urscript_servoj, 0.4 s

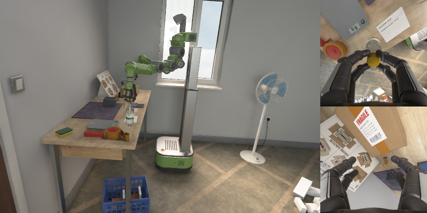R joints -8 -26 78 66 34 -107 -101, 568 -126 240, 49 7 -87, -71 61 -35, 80, tips 18 -48 147, 18 48 147, -18 48 147, -18 -48 147. L joints 52 43 35 21 43 -123 46, 447 667 212, 0 0 -100, -57 -82 0, 11, tips 18 12 147, 18 -15 147, -18 -14 147, -18 15 147. Torso joints 788. Base. Camera 224 2057 657, -1 -95 -33, -100 -1 6
servoj([-0.1428, -0.4601, 1.3607, 1.1602, 0.5948, -1.8659, -1.7597]) # right
rq_move(94) # right
set_thumb([0.018, -0.048, 0.147]) # right
set_index([0.018, 0.048, 0.147]) # right
set_middle([-0.018, 0.048, 0.147]) # right
set_ring([-0.018, -0.048, 0.147]) # right
servoj([0.9090, 0.7507, 0.6144, 0.3679, 0.7477, -2.1489, 0.7965]) # left
rq_move(233) # left
set_thumb([0.018, 0.012, 0.147]) # left
set_index([0.018, -0.015, 0.147]) # left
set_middle([-0.018, -0.014, 0.147]) # left
set_ring([-0.018, 0.015, 0.147]) # left
set_torso([0.788])
set_base([0.000, 0.000, 0.0000])

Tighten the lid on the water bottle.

servoj([-0.1418, -0.4618, 1.3613, 1.1618, 0.5956, -1.8660, -1.7604]) # right
rq_move(92) # right
servoj([0.9074, 0.7458, 0.6265, 0.3789, 0.7606, -2.1782, 0.7092]) # left
rq_move(255) # left
set_thumb([0.018, 0.003, 0.145]) # left
set_index([0.018, -0.005, 0.143]) # left
set_middle([-0.018, -0.002, 0.143]) # left
set_ring([-0.018, 0.004, 0.144]) # left
set_base([0.000, 0.000, 0.0002])
